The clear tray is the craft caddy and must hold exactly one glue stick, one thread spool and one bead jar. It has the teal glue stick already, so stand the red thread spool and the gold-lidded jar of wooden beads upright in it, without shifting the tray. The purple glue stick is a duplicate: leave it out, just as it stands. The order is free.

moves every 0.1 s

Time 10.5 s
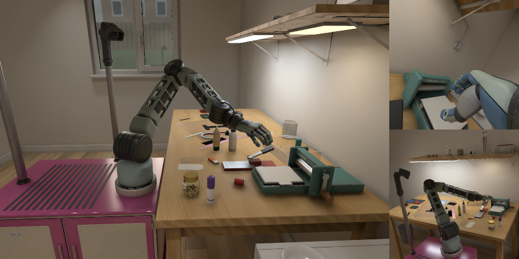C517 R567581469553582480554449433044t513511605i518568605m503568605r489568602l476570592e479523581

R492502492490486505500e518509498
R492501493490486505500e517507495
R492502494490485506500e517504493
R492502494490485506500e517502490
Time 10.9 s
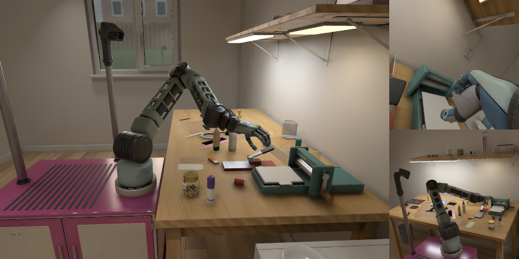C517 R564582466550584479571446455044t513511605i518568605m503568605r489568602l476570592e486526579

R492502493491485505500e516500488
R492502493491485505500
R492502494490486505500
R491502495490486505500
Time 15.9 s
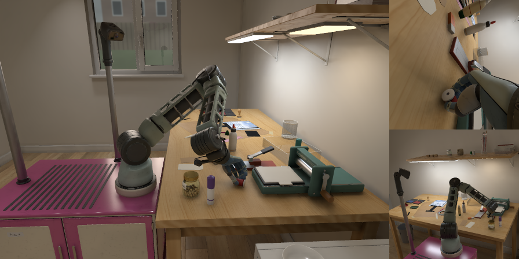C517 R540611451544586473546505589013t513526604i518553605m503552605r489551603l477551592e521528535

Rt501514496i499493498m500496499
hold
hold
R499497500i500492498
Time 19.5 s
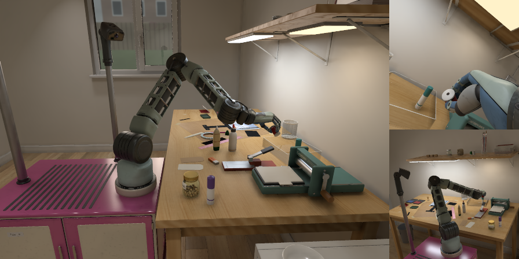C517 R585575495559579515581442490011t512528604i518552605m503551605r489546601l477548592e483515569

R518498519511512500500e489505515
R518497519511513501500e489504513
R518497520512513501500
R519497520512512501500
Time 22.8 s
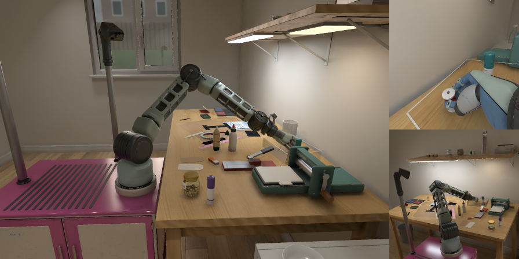C517 R627609537568565533544500410010t514528604i518552605m503551605r489546601l477548592e496529574

hold
R500501500
Rt499510497i500493498
Rt500503499i500498500m500499500
Rt500499500i500501500m500501500r500501500l500501500
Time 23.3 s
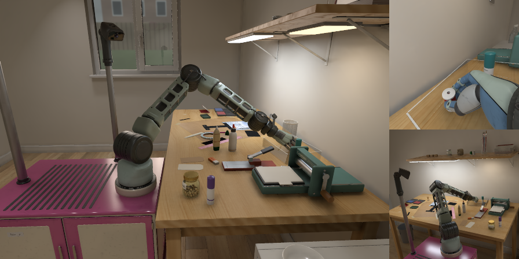C517 R627609537568565533544500410012t515528604i518553606m504551605r489546601l477548592e496529574

Rt500498500i500502500m500502500r500503500l500503500
Rt499497500i500503500m500504500r500504500
Rt500496500i500504500m500505500r500505500l499505500
Rt499488500i500511500m500512500r500514501l498518500
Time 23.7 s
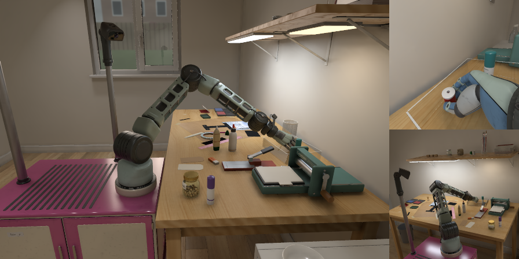C517 R627609537568566533544500410020t514523604i518557605m503556605r489551601l478551591e496529574

Rt499487500i500511500m500513500r500513501l498520500
Rr500511501l498519500
Rt499495500r500508500l500513498
Rl500511497
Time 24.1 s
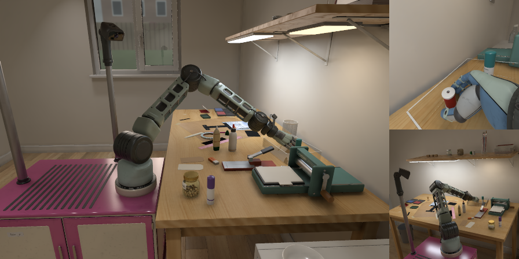C517 R627609537568566533544500410043t513512604i518567605m503567605r489566602l477574591e496529574

Rl500505499
R499499500l500496501
Rl500492502
hold
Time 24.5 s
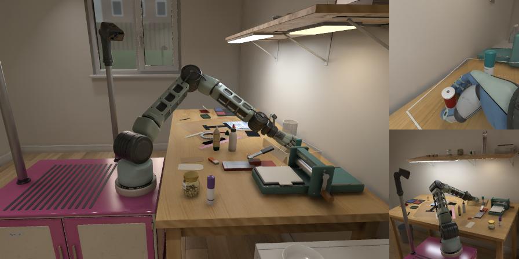C517 R627609537568566533544500410043t513511604i518567605m503567605r489568602l478572591e496529574

Rl499496501
Rl499497501
R499497500t500496500i500504500m500504500r500504500l499502501
R499486500t500487500i500513500m500513500r500513500l499508499
R499472499t500481499i500518499m500519500r500517500l499514496
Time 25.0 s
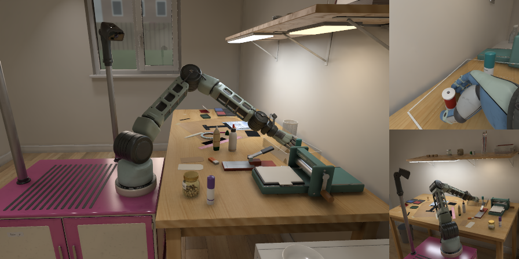C517 R627607537568566533544500410053t513507605i518573606m503573605r489573602l477574592e495528573

R495459496500502500500t500485499i500514499
R489452492500504500500r500508500l500507496
R478455487501507501500
R467463481501510501500e467473492
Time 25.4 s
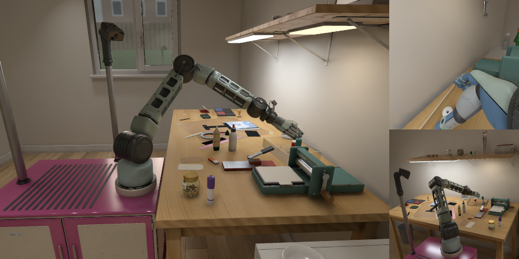C517 R622589534569566529539500408080t513492604i518587605m503587605r489587602l477583588e486515567

R460473476501513501500
R457481474500514501500
R455488473500515501500
R453491473501517501500
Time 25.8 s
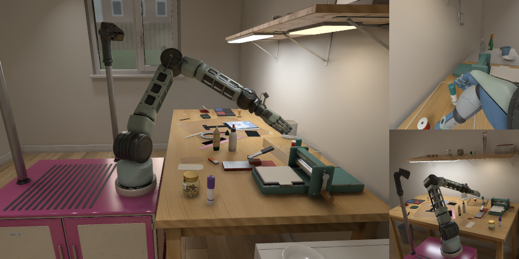C517 R604581523573567515519501402080t513492604i518587605m503587605r489588602l477583588e472509569

R453493473501518502500e472495509
R455494474501518502500e475496506
R456494474501519502500e478498507
R456494475501519502500e480500508
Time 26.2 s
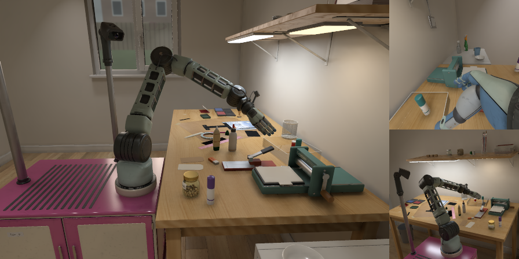C517 R584578511572569496492503400080t513492604i518587605m503587605r489588602l477583588e460507573

R458495475500519502500e483501507
R459497475500519502500e486502506
R460498476501519502500e489502506
R460499476501519501500e491503506
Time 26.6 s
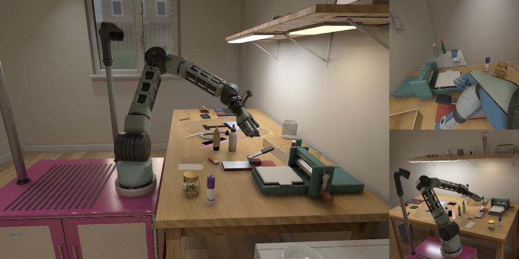C517 R566577500567571477465504407080t513492604i518587605m503587605r489588602l477583588e453508575

R460500476501518502500
R460501476501518502500
R461502476500519502500
R460504475500519502500e501504505
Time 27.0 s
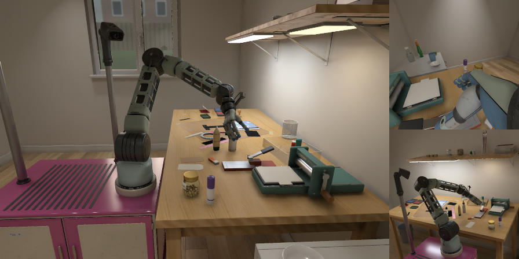C517 R549578489556573461440503420080t513492604i518587605m503587605r489588602l477583588e451509578

R459505474501518502500
R457506473501518502500
R457507473501518502500
R456507472501518501500e509502500
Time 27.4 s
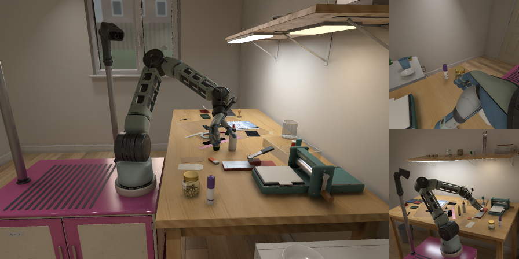C517 R532580479544574450423503436080t513492604i518587605m503587605r489588602l477583588e452510579

R456507472501517502500
R455508472501516502500e517512508
R456508473500514501500
R458507474500513501500
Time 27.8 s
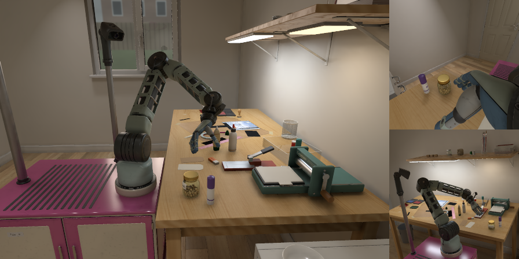C517 R510584465527576441409501459080t513492604i518587605m503587605r489588602l477583588e458514581

R462506476500511501500
R467505479500508501500
R474504483500504501500
R479503487
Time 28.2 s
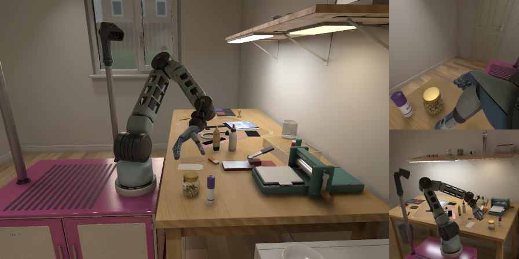C517 R496587456519576438404500471080t513492604i518587605m503587605r489588602l477583588e464514579

R488501493500501500500
hold
hold
hold
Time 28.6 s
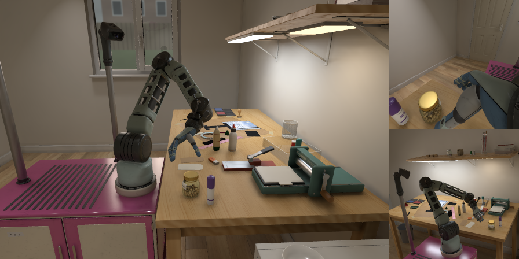C517 R493587454518577438404500472080t513492604i518587605m503587605r489588602l477583588e464513578

R501508491
R503517481e528497483
R505523476
R506525475
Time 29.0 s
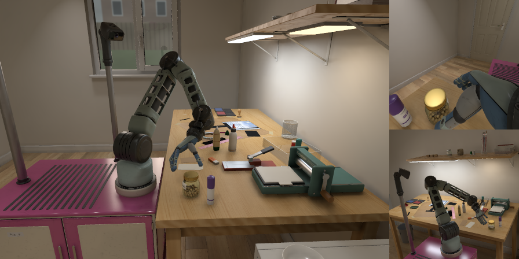C517 R494595446518577438404500472080t513492604i518587605m503587605r489588602l477583588e475513572

R506522477
R504517481e533509486
R503513487e526511493
R502509491e519510496
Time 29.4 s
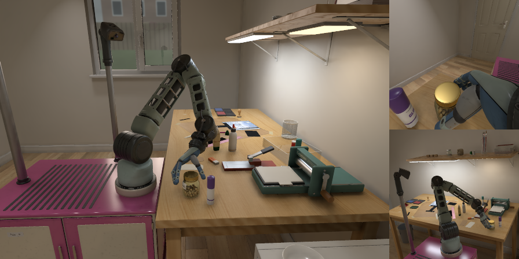C517 R496603439518577438404500472080t513492604i518587605m503587605r489588602l477583588e490517566

R501504496e510505498
R500500499e502502500
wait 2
R498500499t500507501i500495501m500495500r500496500l500495502
R498501499t500515501i500486501m500487501r500489500l500488504
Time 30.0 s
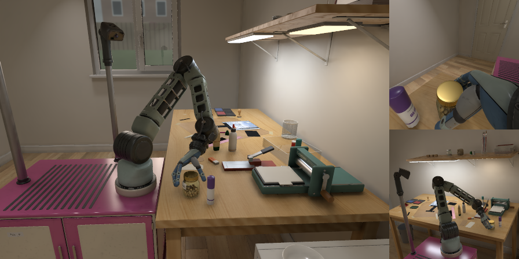C517 R497604438518577438404500472080t513493604i518585605m503586605r489587602l477582589e492518565

Ri500487500m500487500r500489500l499489503
R499500500t500511500i500490500m500488500r500489500l499495500
Rt500502500i500502500m500501500r500495500l499504499
Rt501513500i500497501m500501500
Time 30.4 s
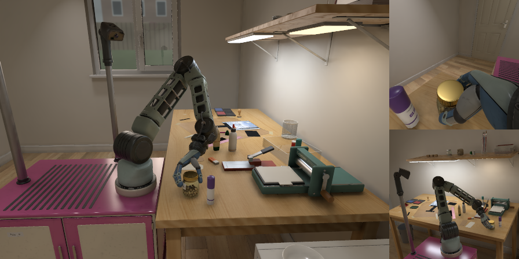C517 R496604438518577438404500472056t513505605i518573606m503574605r489573602l477571592e493518565

Rt502528496i499489500m500496499
Rt502535493i499483499m500491499
Rt502531493i499482499m500490499
Rt502534490i499476497m500484498r500494500l500495500
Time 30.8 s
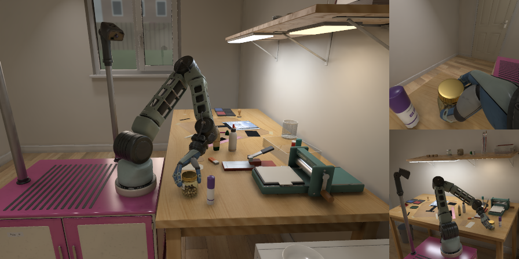C517 R496604438518577438404500472052t513511605i518575606m503576605r489573602l477575592e493518565

Ri499475496l500494500
R499498500i500476496
R499492500t502533491i500478497r501496499
R499483500t501529493i500483498m501489498
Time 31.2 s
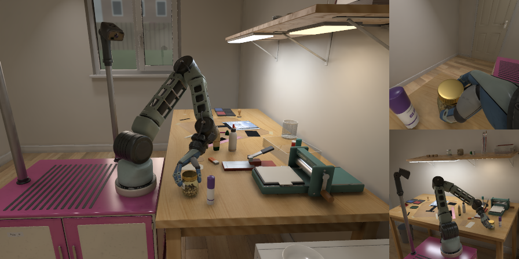C517 R496603438518577438404500472051t513509605i518573606m503574605r489569602l477569592e492518565

R499476500t500523496i499487499m501491499r500498500
R499472500t500518497i499490499m501493499r500499500
R499473500t500514498i500492499m500494499
R499478500t500512499i500493500r500499500e485492501
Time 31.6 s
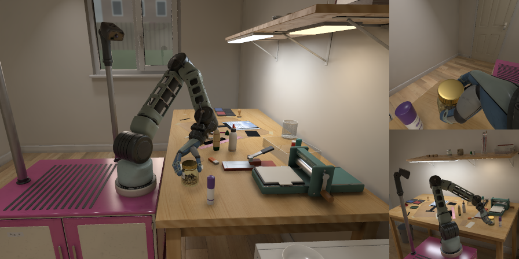C517 R496592438518577439404500472052t513508605i518573605m503574605r489569602l477569592e485514567

R499487500t500515498i500491500m500493499
Rt500520497i500488499m501492499
Rt501527495i500485499m501491499r500498500
Rt502529495i499484499m501490499
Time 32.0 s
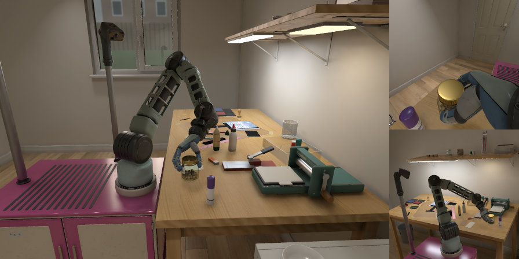C517 R496589438518577438404500472052t512508604i518572605m504574605r489569602l477569592e482513567

R501498502t502528495i499485499m500490499
R510494509500498500500t502527495
R520489518500495500500t502526495
R529485526500490500500
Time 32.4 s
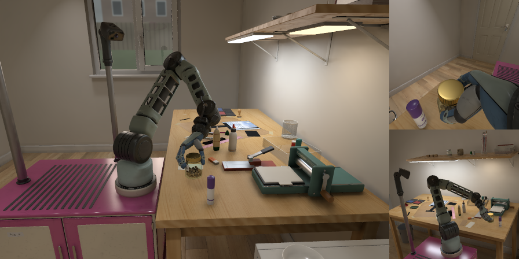C517 R501587442520577439405500468052t512509605i518572605m503574605r489569602l477569592e479513570

R535482531500486500500t502525496i499486499e465496515
R536482532500483500500t502524496
R536482530500482500500m501491499
R533483528500482500500t502523496i500487499
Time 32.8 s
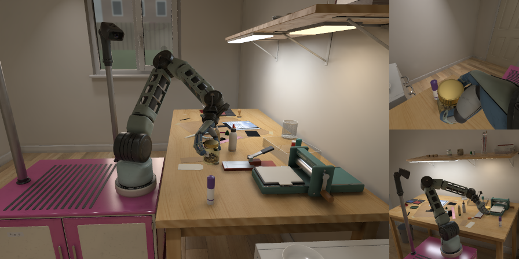C517 R518580455534577446415500447052t513509605i517572605m503574605r489569602l477569592e464511576

R531484527500481499500
R529485525500481499500
R527486523500481500500m500491499e474488492
R527487523500481500500
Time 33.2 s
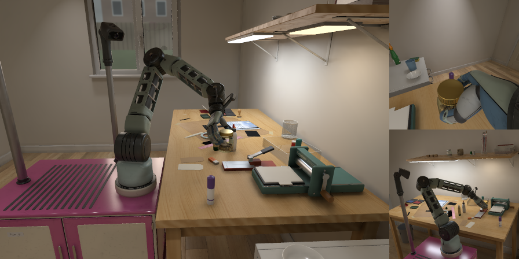C517 R531574467548577457434500425052t513508605i518572605m503574605r489569602l477569592e452508576

R527488523500481500500
R526489522500482500500
R526490521500481499500
R526492521500481499500t501522496
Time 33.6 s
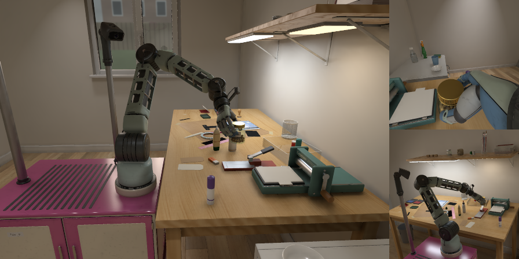C517 R544570477558577472457500410052t513508605i518572605m503574605r489569602l477569592e445503571

R526494521500481500500
R527495521500482500500
R527496522500481500500
R527498522500481500500t500521497i499488499m501492499e499486476
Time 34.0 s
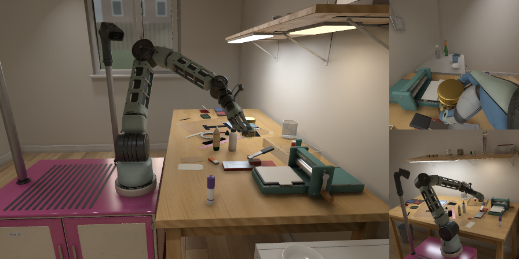C517 R556568487563577490484500401052t513508604i518572605m503574605r489568602l477569592e442498564

R526500521500482500500
R527501521500482500500t500520497
R527502521501481499500i500489499r501499500
R528504522501481499500t501520497m500492499
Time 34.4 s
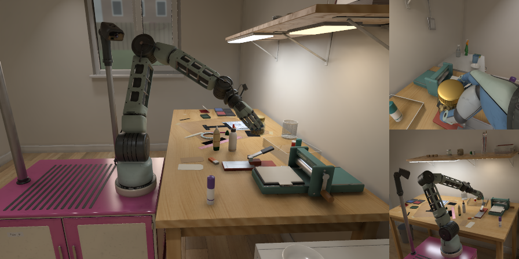C517 R569569497564577508512500401052t512508604i518572605m504574605r489569602l477569592e444493554

R528505522500481500500
R529506523500481500500
R530507523500481500500
R532507524500482500500
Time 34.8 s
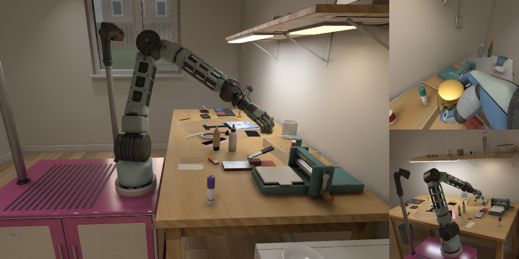C517 R582572508559577525540500408052t512508604i518572605m503574605r490569602l477569592e453490543

R532508525500482500500
R530508524500484500500
R528508522500485500500
R525509520500487500500
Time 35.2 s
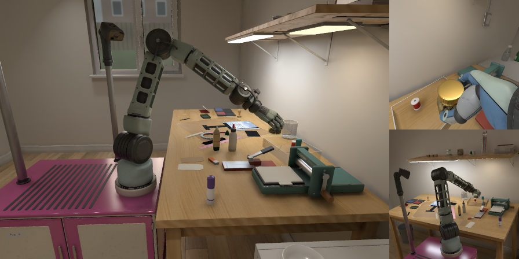C517 R596576519551577539561500421052t512508604i518572605m503574605r490569602l477569592e465489532

R519509515501491499500
R514509511501494499500
R512508510500494500500
R511508509500494500500
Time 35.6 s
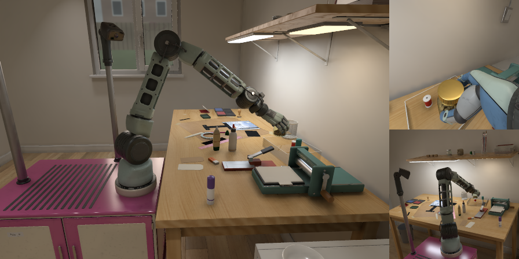C517 R602580524547576544569500427052t512508604i518572605m503574605r490569602l477569592e473491527

R512508509500495500500t502519498i499489500r500499500e515507503
R513515511500495500500e519514524
R516529515500494500500e527526547
R514537514500495501500t502523496i500487499e528533558
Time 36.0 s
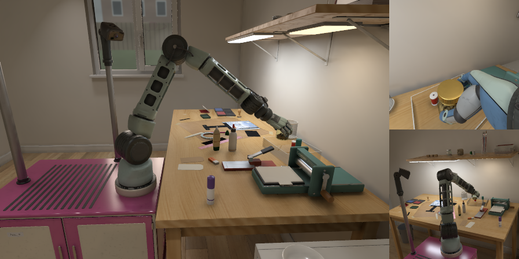C517 R609589529542576549575500434052t513508605i518572606m503574605r489569602l477569592e482497536

R507532508t502526495i500485499m501491499r500498500e521534556
R502525503t502528495m501490499e514529544
R500520501500500499500e510522529
R499514499t501527495e508514516
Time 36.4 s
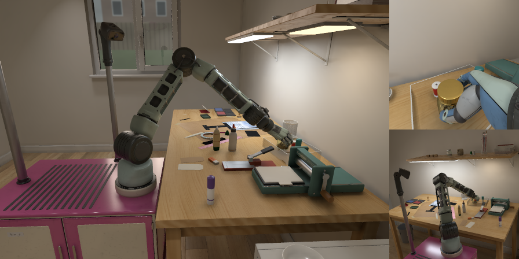C517 R611601531541577549576500435052t513509605i518572606m504574606r489569602l477569592e489509555

R499510499t501525495e505509509
R499506500
Rt501524496i499486499m500491499
Rt501523496
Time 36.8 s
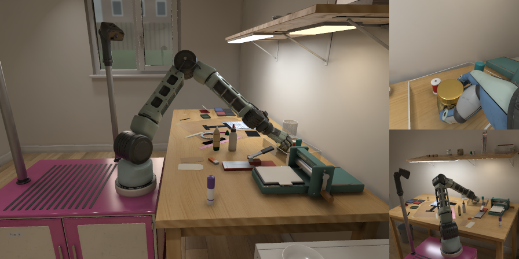C517 R611604531542576549576500435052t514508605i519572606m504574606r489568602l477569592e491511557

Rt500522496i499487499
Rt500522497
Rt500511499i499494500m500496499r500499500
Rt500501500i500501500m500500501r500501500
Rt500499500i500502500m500502500r500502500l500502500
Rt500498500i500503500m500503500r500503500l500503500
R499501500t500497500i500503500m500504500r500504500
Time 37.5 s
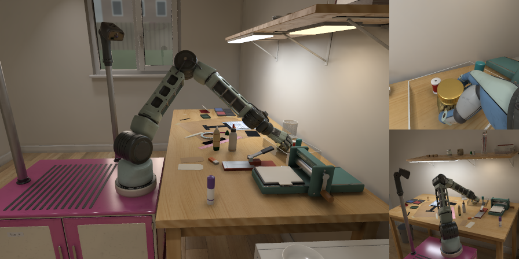C517 R611605531542576549576500435057t514506605i519575605m504576606r489570602l477571592e491512557

Rt500490500i500507500m500507500r500510500l500509498
Rt499488500i499509500m500508500r500512500l500512497
Rt499492500i499505500m500504500r500510500
Rl500505498
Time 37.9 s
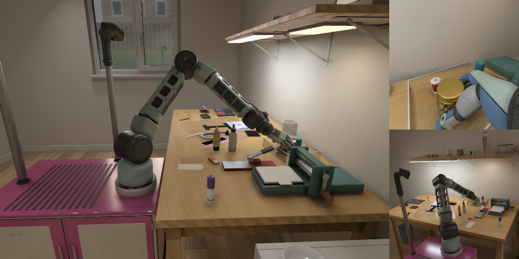C517 R611605531542576549576500435077t513494605i518584606m504584606r489583603l477582589e491512557

hold
R498493499
R497482497t500501500
R495471493
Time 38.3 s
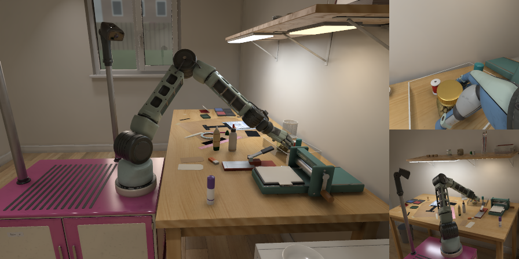C517 R611602531542576549576500435076t513495605i518583606m504584606r489584603l477584588e489509555

R492463490e480476477
R489459487e476476476
R486458485e474476476
R485459483e473478477
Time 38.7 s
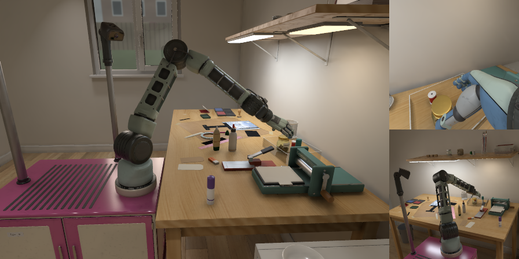C517 R607585526542576549576500435075t513495605i518583606m504584606r489584603l477584588e479498544

R485463483e475482480
R487466483e478487489
R488470486e481492496
R490477490
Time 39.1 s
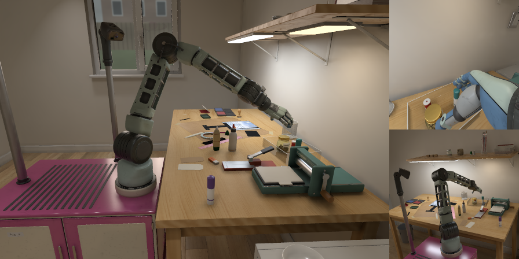C517 R602572520542576549576500435075t513495605i518583606m504584606r489584603l477584588e469493539

R491481491
R494486494
hold
R499498500
